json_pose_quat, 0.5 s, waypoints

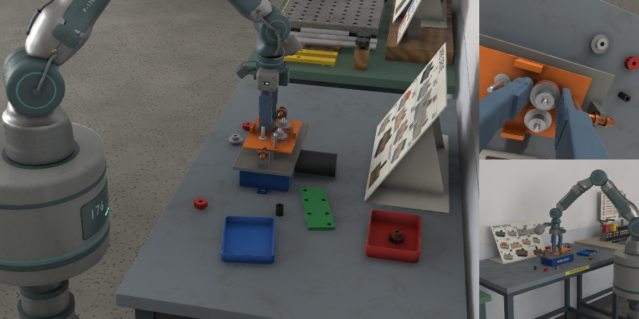R 491 322 115, 0 7 -100, -5 100 7, 37. Base. Camera 867 -1450 941, -22 86 -46, 97 25 2
{"arm": {"position": [0.491, 0.322, 0.115], "rotation": [0.002, 0.023, -0.999, -0.036], "gripper": 0.037}, "base": [0.000, 0.000, 0.000]}

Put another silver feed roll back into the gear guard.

{"arm": {"position": [0.491, 0.322, 0.111], "rotation": [0.002, 0.023, -0.999, -0.034], "gripper": 0.000}}
